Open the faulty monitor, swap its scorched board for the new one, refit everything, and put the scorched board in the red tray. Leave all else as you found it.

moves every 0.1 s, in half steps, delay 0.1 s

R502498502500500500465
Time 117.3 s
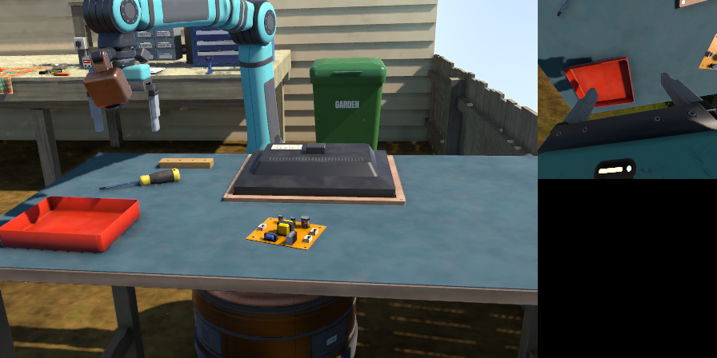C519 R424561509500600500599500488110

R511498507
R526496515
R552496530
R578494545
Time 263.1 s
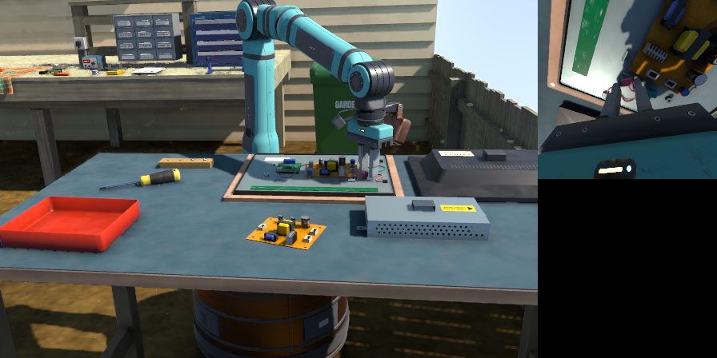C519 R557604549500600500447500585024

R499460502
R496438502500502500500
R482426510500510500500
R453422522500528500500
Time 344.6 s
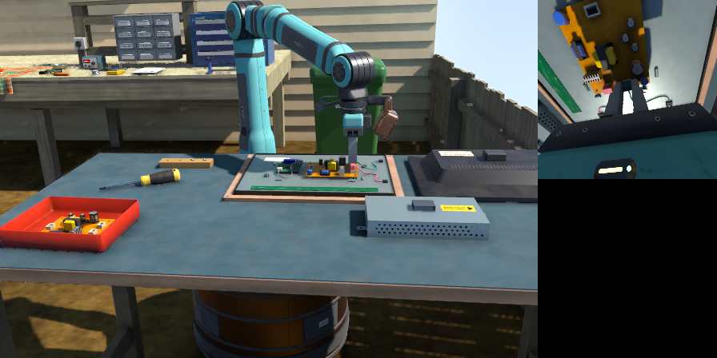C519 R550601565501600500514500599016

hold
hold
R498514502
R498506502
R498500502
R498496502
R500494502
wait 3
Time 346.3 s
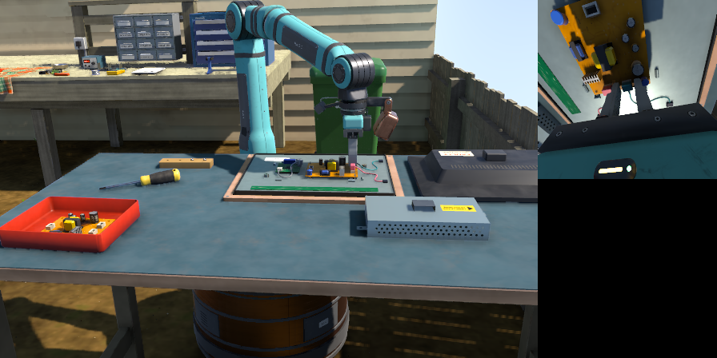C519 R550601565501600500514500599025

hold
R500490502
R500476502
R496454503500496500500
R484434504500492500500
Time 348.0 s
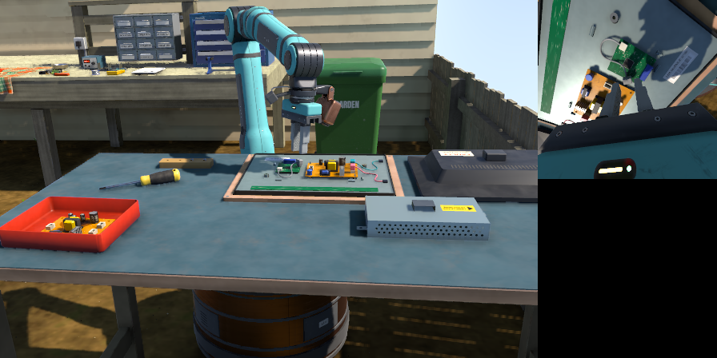C519 R516595573493600495445500584024

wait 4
R502498501
hold
hold
hold
R502514501
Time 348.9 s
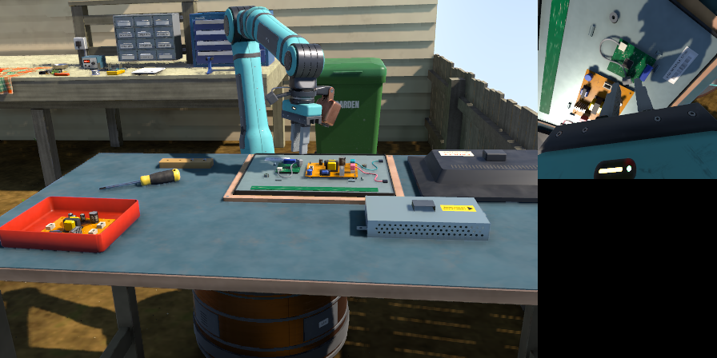C519 R516595573493600495445500584024

R502528501500502500500
R502536501
R500534500
R499524502
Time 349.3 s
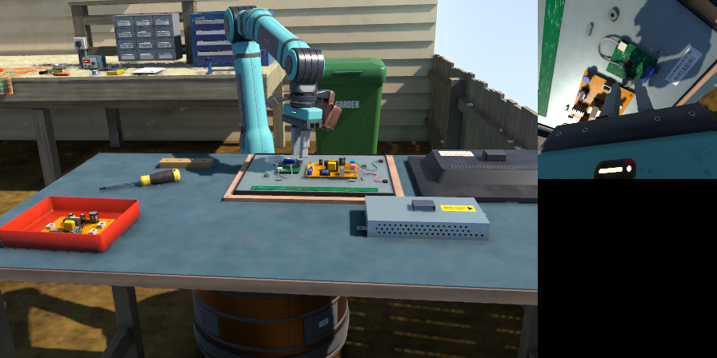C519 R516599572493600495446500584024

hold
hold
hold
hold
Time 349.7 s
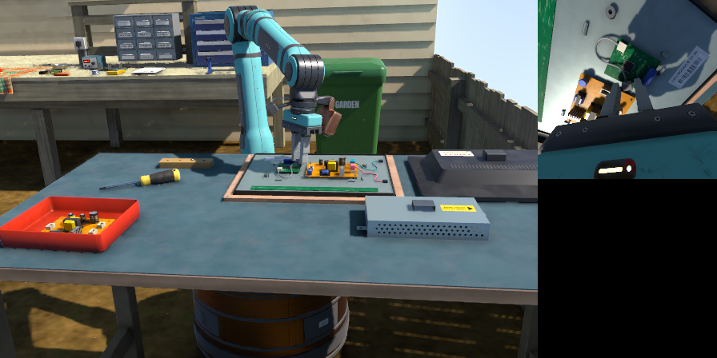C519 R516601572493600495446500584024

R502498501500500500475
hold
hold
R499498502
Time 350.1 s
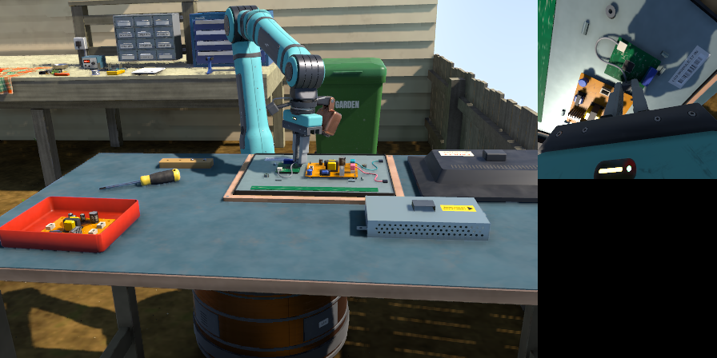C519 R516601572493600496446500584016

R499490502
R499478502
R504472498501510498500
R508474491500528496500
R515482484502546494500
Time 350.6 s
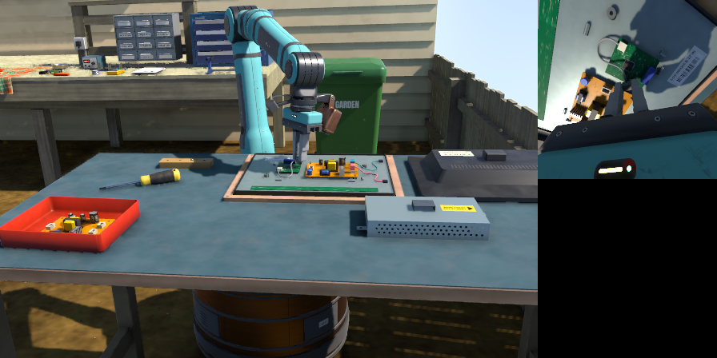C519 R516598572493600496448500585016

R519490479501558494500
R523494476504564493500
R523496475501566492500
R521498477500564492500
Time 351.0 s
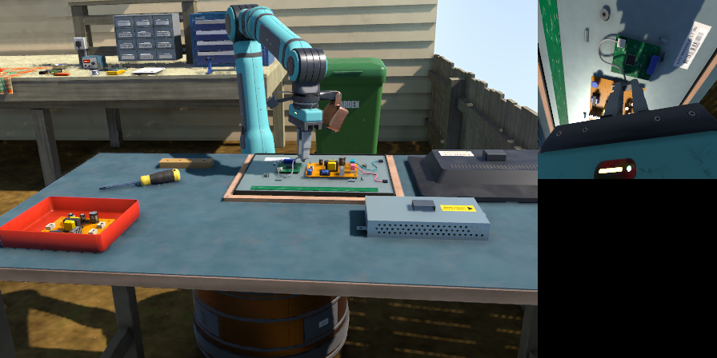C519 R519597569496600499477500597015

R518498479499558494500
R516498484501546494500
R512500488500534496500
R508502492500520498500
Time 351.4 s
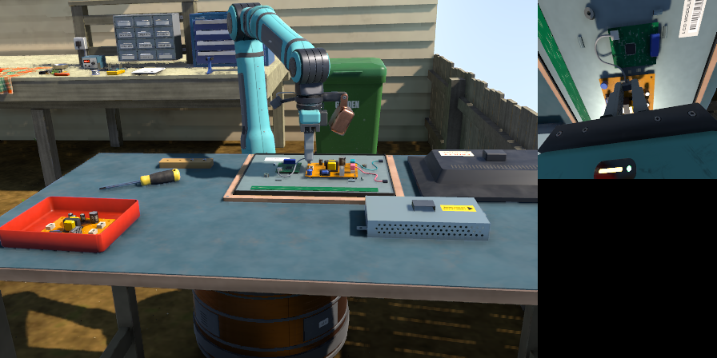C519 R522597565499600500507500600015

hold
hold
hold
hold
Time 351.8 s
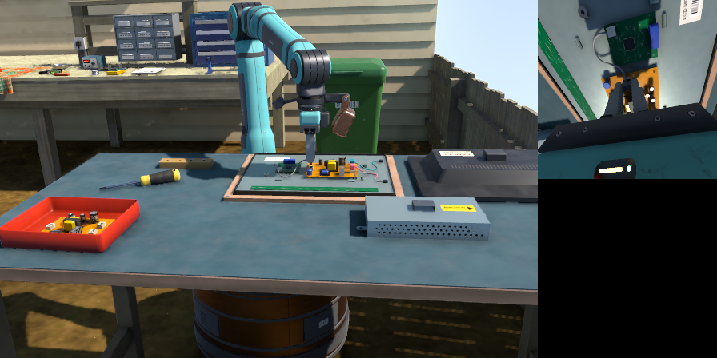C519 R523597564500600500513500599015

R500504502500502502500
R500510502501502504500
R500516502
R500518502501500504500
R498518502
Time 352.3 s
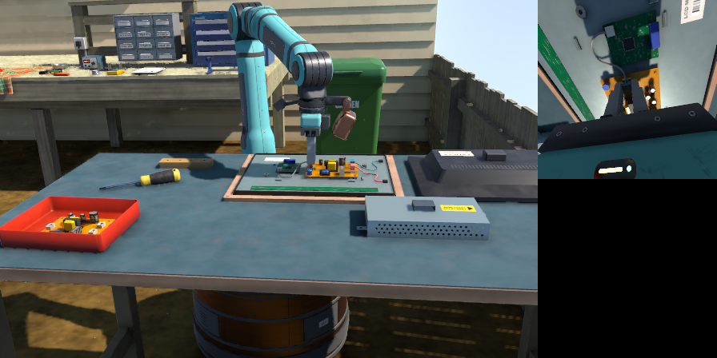C519 R523599564498600500514500599015

R500522502
R500526502
R500528502
R500528502
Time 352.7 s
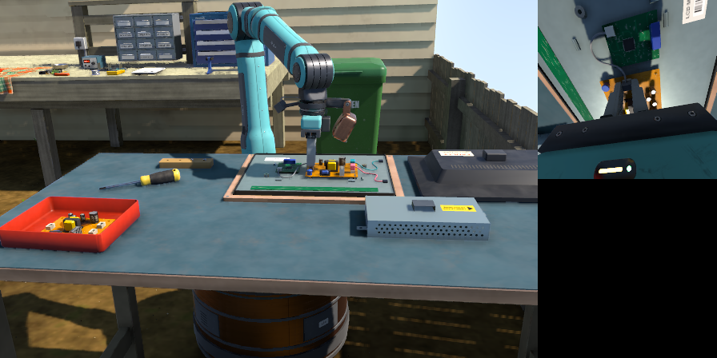C519 R523601564497600500514500599016

hold
R500514502
R500506502
R500500502
R500496502
R500494502
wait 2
R500494502500500500510
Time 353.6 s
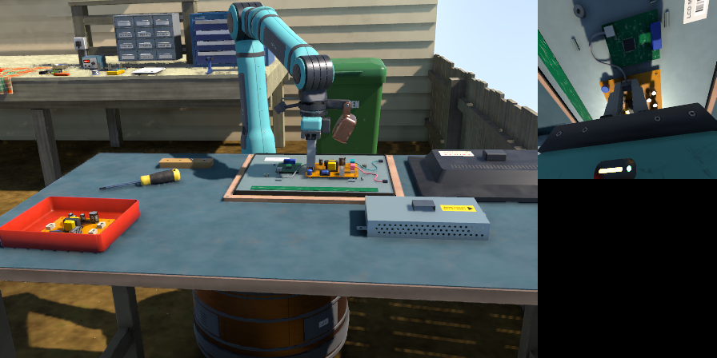C519 R523601564497600501514500599015

R500494502500500500509
hold
hold
R498496502
R498484502
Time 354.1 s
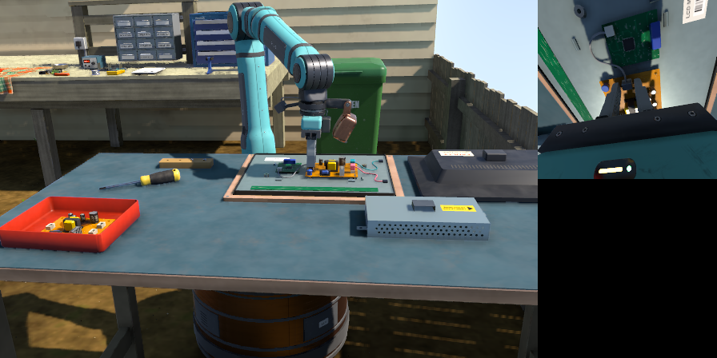C519 R523600564497600501514500599024

R500466500
R507442493500506500500
R517426477500514498539
R540434442500536498500
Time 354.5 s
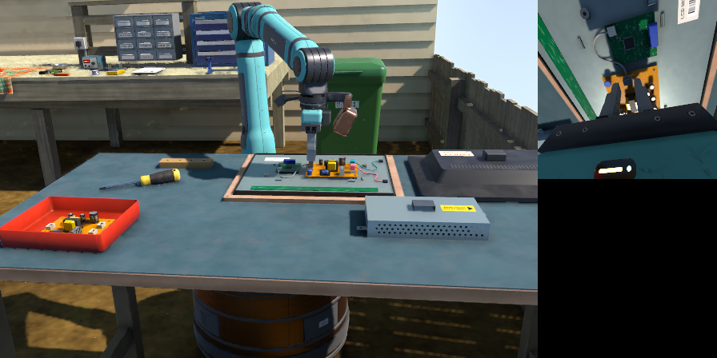C519 R524593563497600501517500599035

R563454406500556498500
R582478376500574500500
R593490363500582500500
R595496358497586499500
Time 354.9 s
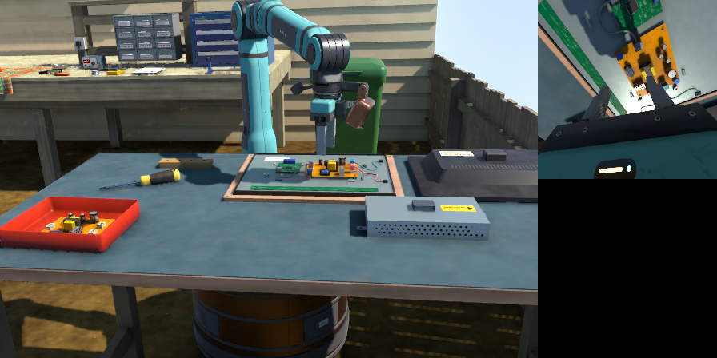C519 R535587546498600502549499587063

R597498358497586499500
R596498357497586500500
R598500356499586499500
R596500356497586497500
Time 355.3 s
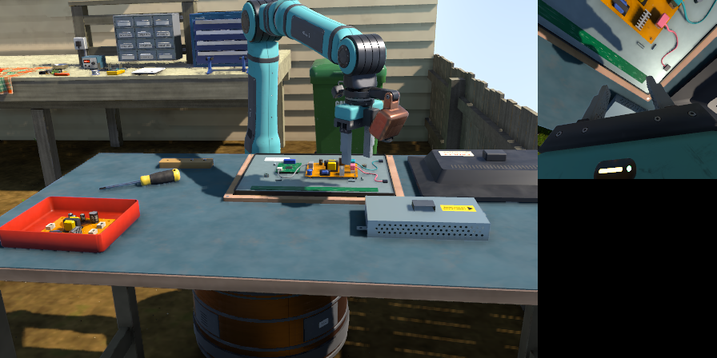C519 R550587523499600502584500555063

R595500356497586498500
R592498360496584498500
R588500368498580499500
R575510388498570500500
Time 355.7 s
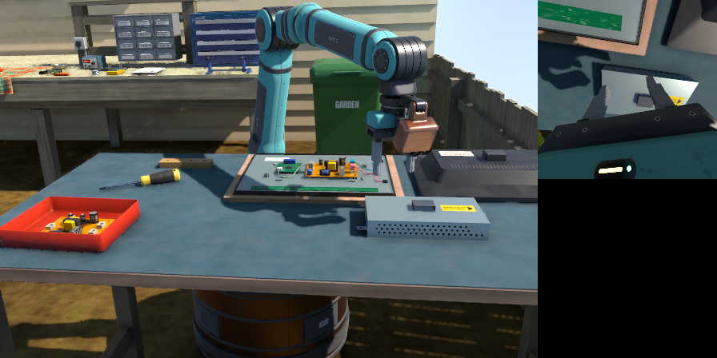C519 R565587500500600501599500512063

R559522412498556500500
R537530445498536500500
R518532471
R507522489
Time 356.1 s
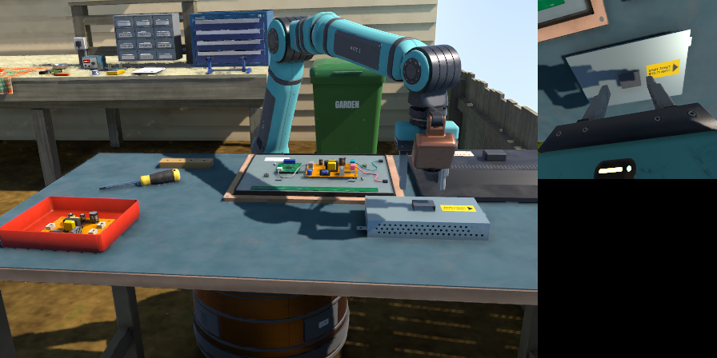C519 R573592489500600500599500487063

hold
hold
hold
R498498502
hold
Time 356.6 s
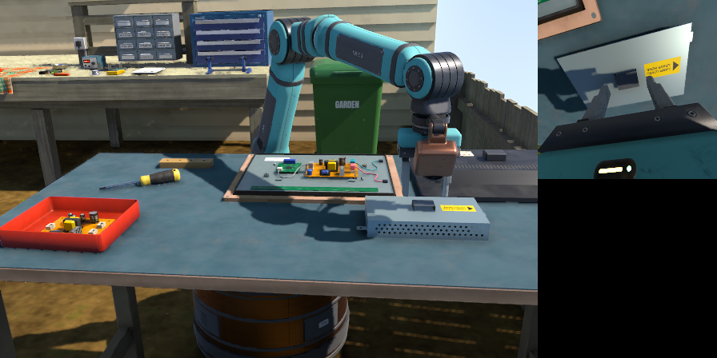C519 R573594488500600500599500486063

hold
hold
hold
R496496503
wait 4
R498512502
R498526502
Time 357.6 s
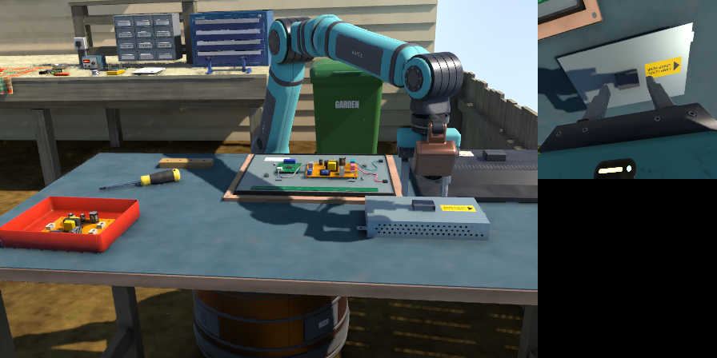C519 R573594488500600500599500486063

R498536502
R498536502
R499524504
hold
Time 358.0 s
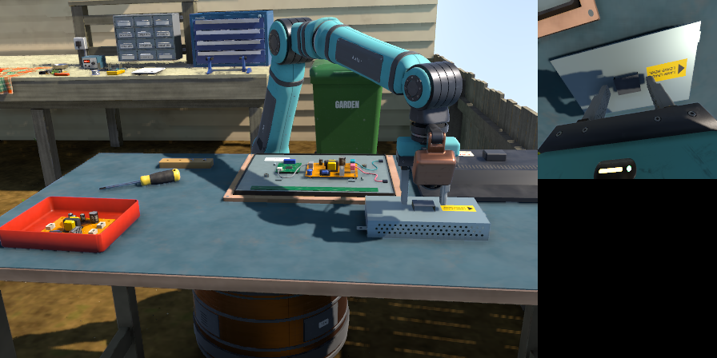C519 R573599488500600500599500486063

hold
R498498502
hold
hold
R498496502500500500460
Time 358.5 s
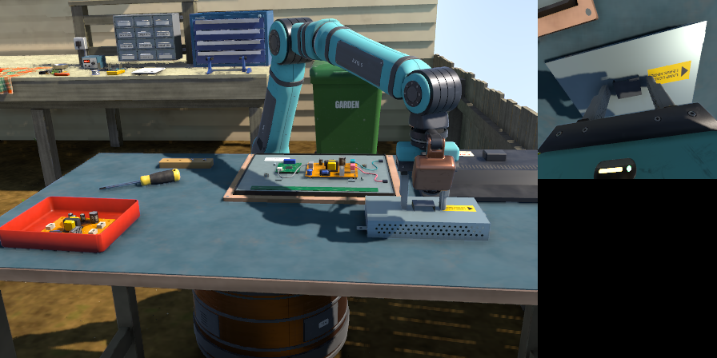C519 R573601488500600500599500486063

R498496502500500500460
R498496502500500500460
R498496502500500500490
R498488502500500500490
R498472502500500500490
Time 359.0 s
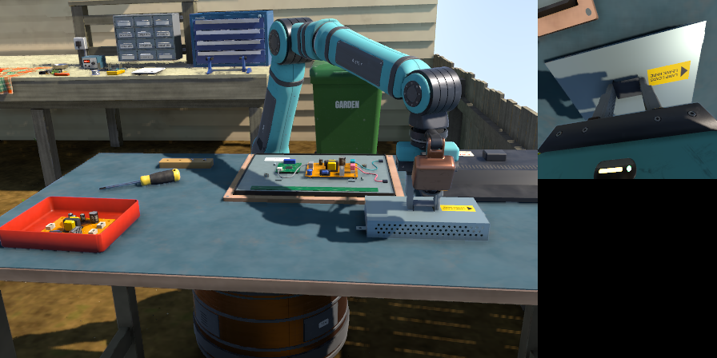C519 R573601488500600500599500486040

R495444507
R490414516
R474404544
R451420582
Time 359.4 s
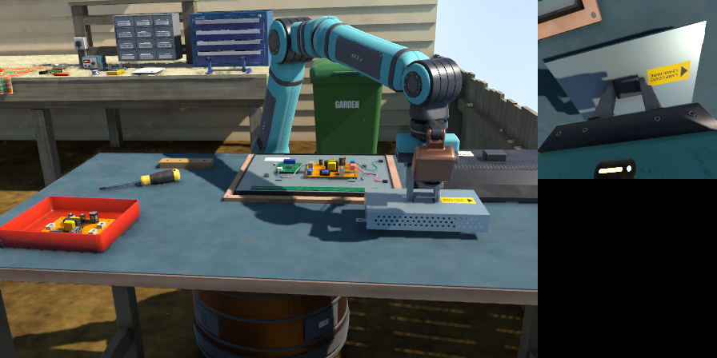C519 R572592489500600500599500486040

R430444617
R414466637
R409478646
R408484648
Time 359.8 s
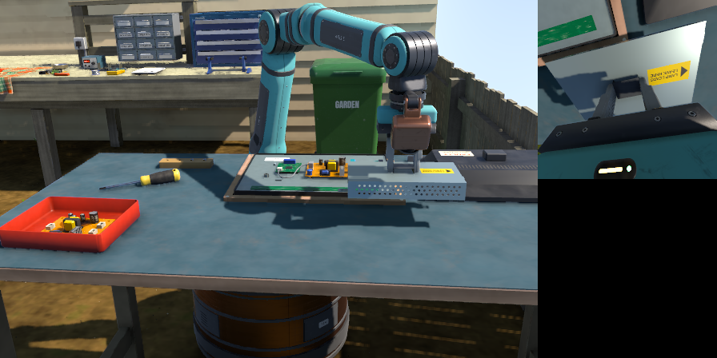C519 R562584507500600500599500486040

R408484648
R410484648
R410484648
R410486650
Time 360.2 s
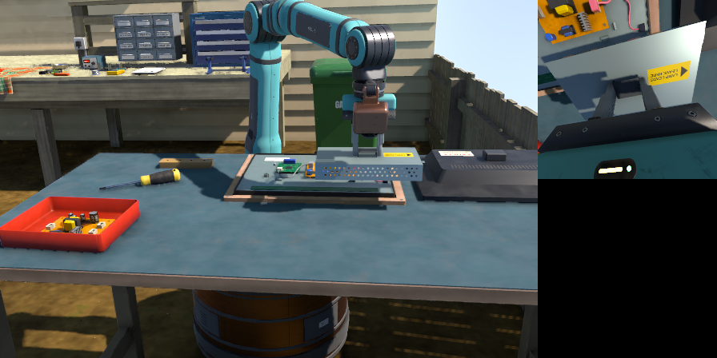C519 R548582530500600500599500486040

R410486648
R413486643
R421494628
R434508606
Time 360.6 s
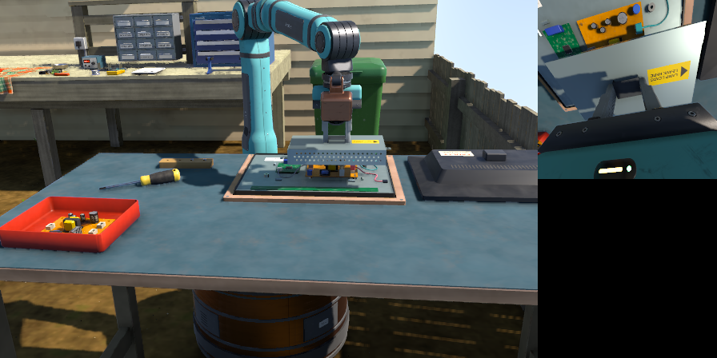C519 R534581553500600500599500486040

R452520575
R472528544
R489526522
R497516508
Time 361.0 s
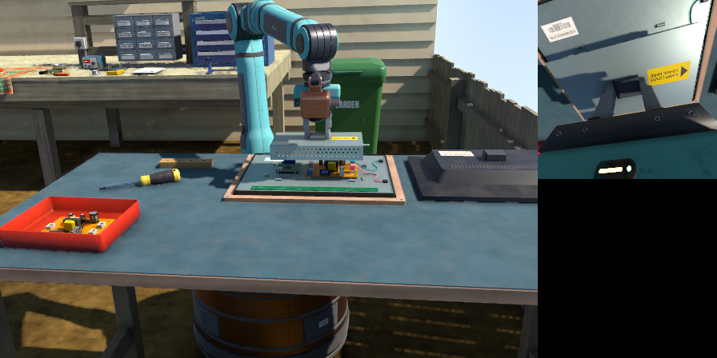C519 R526584564500600500599500486040

hold
hold
hold
hold
hold
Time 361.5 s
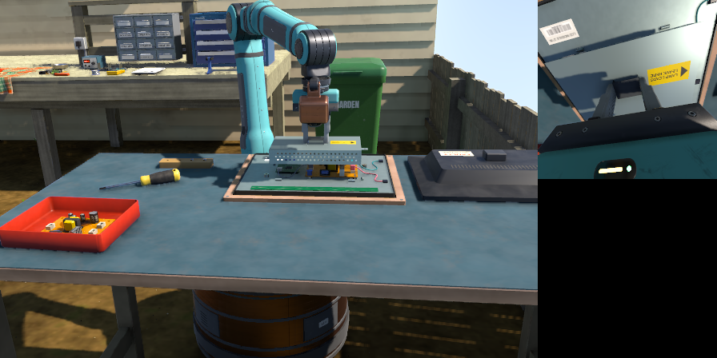C519 R526586565500600500599500486040

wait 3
R500512500
R500526500
R500538502
R500542502
R500536502
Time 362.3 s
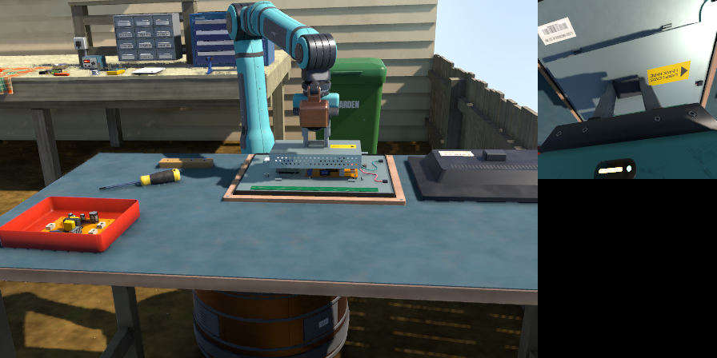C519 R526590565500600500599500486040

R500528502
R500522502
R498518502
R498510502
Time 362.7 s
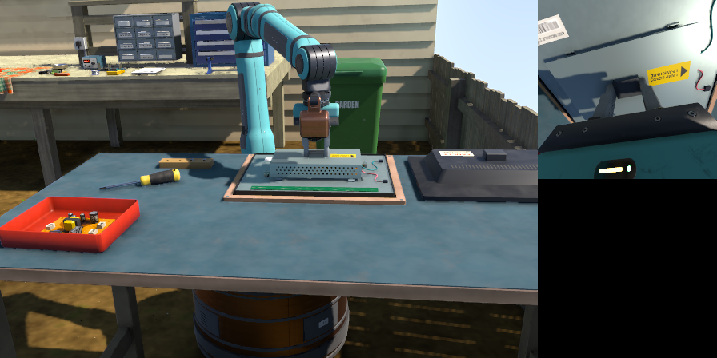C519 R526596565500600500599500486041

hold
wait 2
R500496502
hold
hold
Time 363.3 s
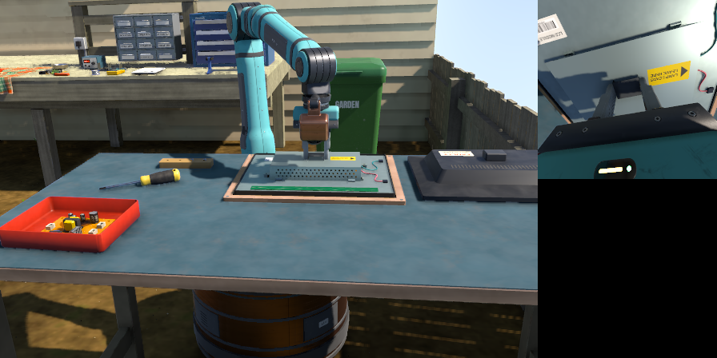C519 R526597565500600500599500486040

hold
R498498502500500500523
hold
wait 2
R500494502
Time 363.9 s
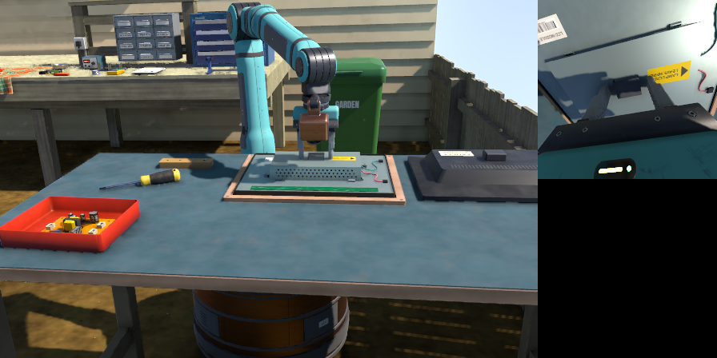C519 R526597565500600500599500486063

R500482502
R498466502
R495444505498496500500
R475436512498486500500
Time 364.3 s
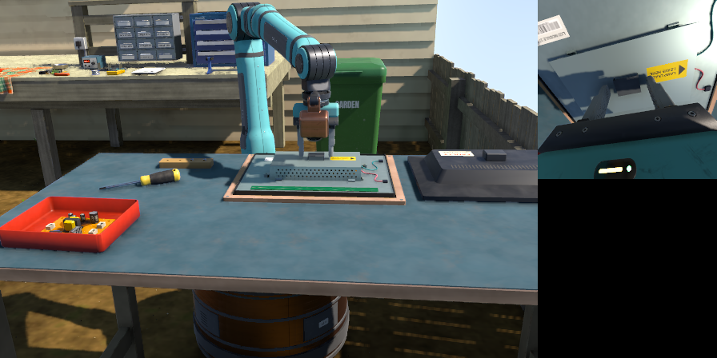C519 R526593565500600500599500486063

R439444526500468500500
R402462540500450500460
R373484551500434500460
R360502558500426500468
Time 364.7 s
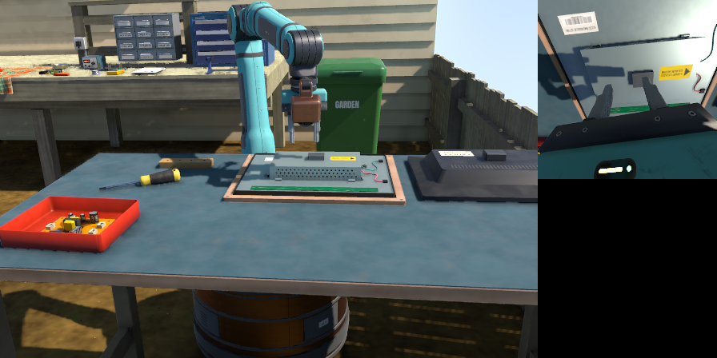C519 R514586570500600500600500509029

R354512559500422500500
R352516560500422500500
R351518561499422502500
R351518562499422502500
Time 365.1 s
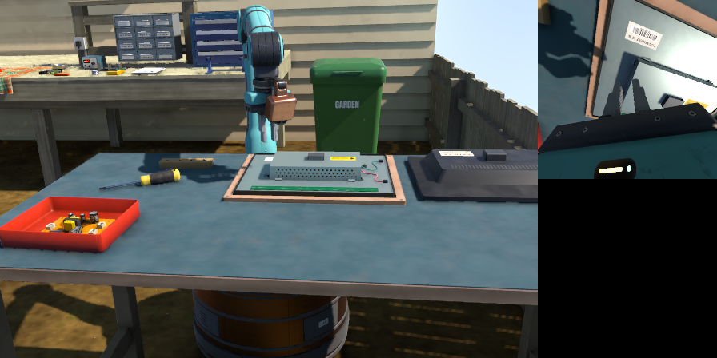C519 R491588579501600500587499549019

R354518562501422503500
R356516559500424503500
R359516559500424503500
R361516555500426503500
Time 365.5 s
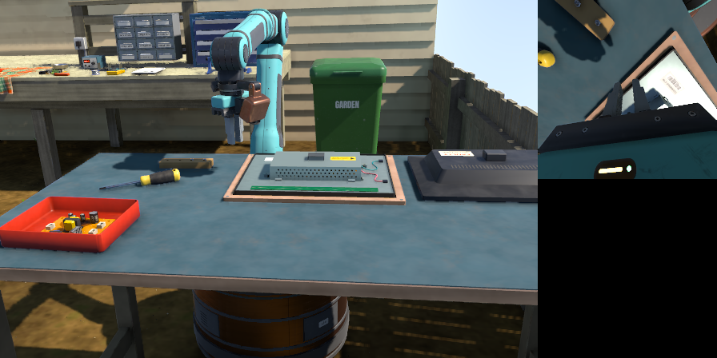C519 R468591588501600500559500581019

R364516555500428503500
R373518552502432503500
R393526545502444504500
R417536535501458504500
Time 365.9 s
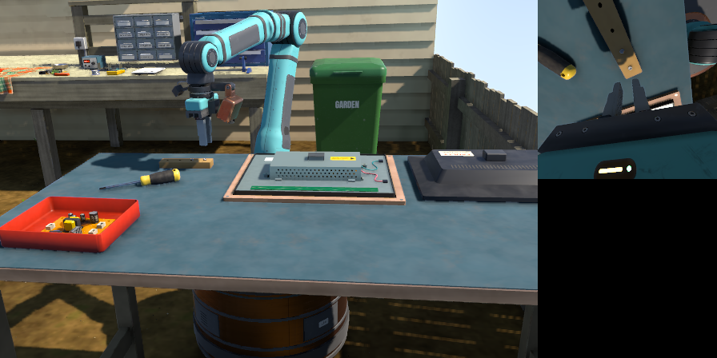C519 R448593596501600500526500597019

R448540522501474502500
R472536512500486502500
R489526506
hold
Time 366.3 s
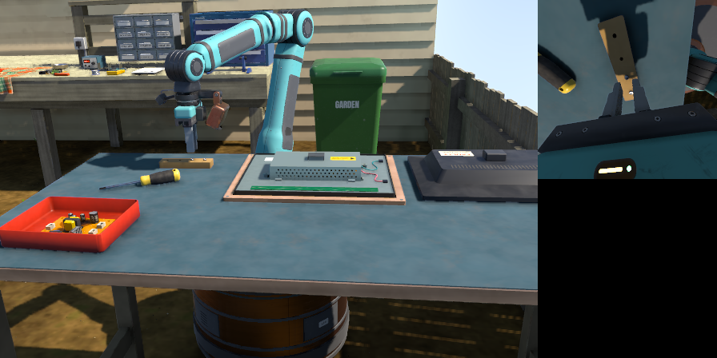C519 R442599598500600500514500599019

hold
hold
hold
R500510500
R500522500
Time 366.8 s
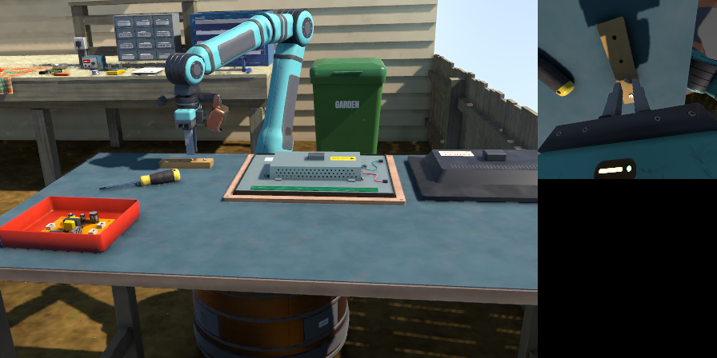C519 R441600598500600500514500599019

R500530500
R500530500
R500520502
hold
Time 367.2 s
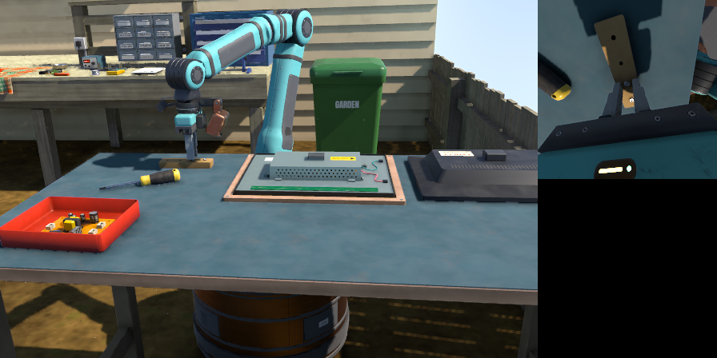C519 R441605598500600500514500599019

R500502502
hold
hold
R500500502500500500481
hold
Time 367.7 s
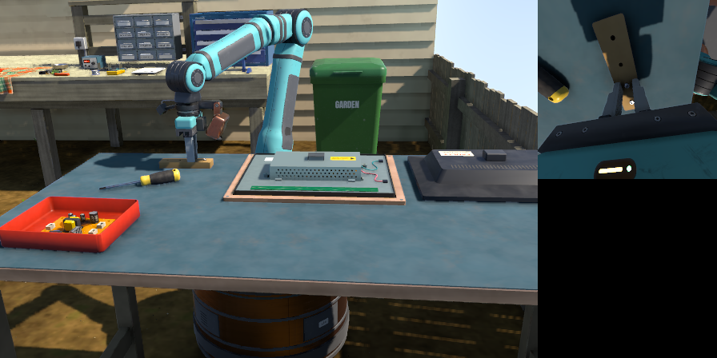C519 R441605598500600500514500599019

hold
hold
R500492500
R500478500
R502452500
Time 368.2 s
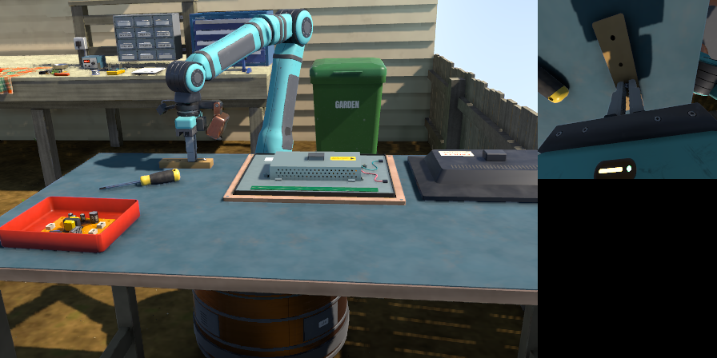C519 R441605598500600500514500599007

R508426501
R534418495
R575428485
R610448476
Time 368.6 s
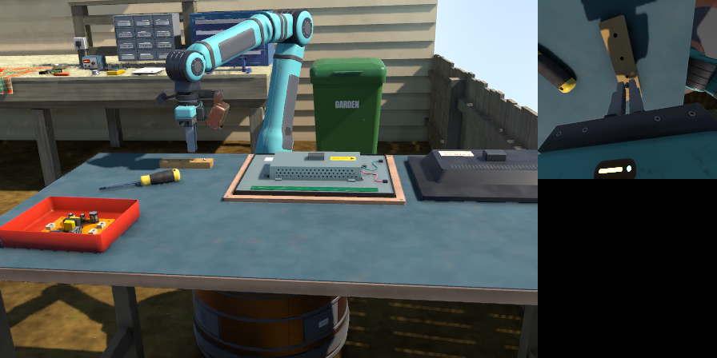C519 R444595597500600500514500599007

R631468471
R637484470
R639492470
R639496470
